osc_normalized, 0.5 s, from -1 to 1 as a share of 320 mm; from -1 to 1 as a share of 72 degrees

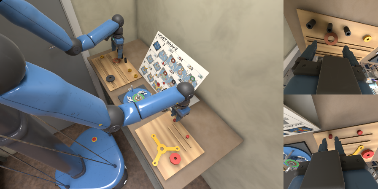R 560 -274 60, 0 0 -100, 1 -100 0, 27. L 508 344 85, -19 0 -98, 1 -100 0, 87. Base. Camera 210 -524 790, 30 52 -80, 86 -51 -1

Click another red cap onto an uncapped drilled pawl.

[0.000, 0.002, -0.071, 0.000, 0.000, 0.000, 0.43, 0.000, 0.000, 0.000, 0.000, 0.000, 0.000, -0.85, 0.000, 0.000, 0.000]
